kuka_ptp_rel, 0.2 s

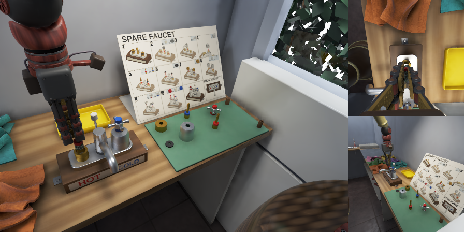R joints -44 22 36 88 -1 33 -67, 439 392 1001, 1 0 -100, 93 36 1, 6. Torso joints 380. Camera 57 256 1350, 76 -20 -62, -19 -98 9

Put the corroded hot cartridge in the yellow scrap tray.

PTP_REL {A1 0.84, A2 2.38, A3 -1.41, A4 -3.06, A5 0.06, A6 2.13, A7 -0.89}
GRIP(0.0)
